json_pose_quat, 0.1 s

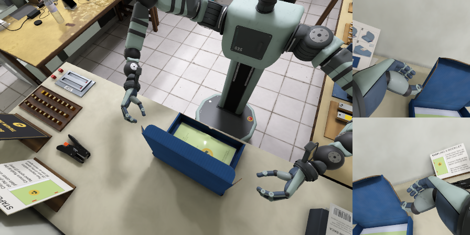R 625 -233 1027, 30 88 -35, 95 -32 0, 27, tips 13 20 104, 18 60 106, 3 59 105, -11 60 103. L 625 235 1027, 30 -89 -35, -95 -32 -1, 28, tips 12 -19 105, 17 -60 105, 3 -60 105, -11 -60 102. Base. Camera 812 91 1606, -38 -30 -87, -52 85 -6
{"right": {"position": [0.625, -0.233, 1.027], "rotation": [0.330, -0.669, -0.479, -0.464], "gripper": 0.027, "thumb": [0.013, 0.020, 0.104], "index": [0.018, 0.060, 0.106], "middle": [0.003, 0.059, 0.105], "ring": [-0.011, 0.060, 0.103]}, "left": {"position": [0.625, 0.235, 1.027], "rotation": [0.330, 0.666, -0.480, 0.467], "gripper": 0.028, "thumb": [0.012, -0.019, 0.105], "index": [0.017, -0.060, 0.105], "middle": [0.003, -0.060, 0.105], "ring": [-0.011, -0.060, 0.102]}, "base": [0.000, 0.000, 0.000]}

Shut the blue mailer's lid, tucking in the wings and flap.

{"right": {"position": [0.642, -0.229, 1.029], "rotation": [0.358, -0.637, -0.531, -0.431], "gripper": 0.028, "thumb": [0.013, 0.019, 0.104], "index": [0.018, 0.059, 0.105]}, "left": {"position": [0.640, 0.231, 1.030], "rotation": [0.355, 0.634, -0.535, 0.432]}}
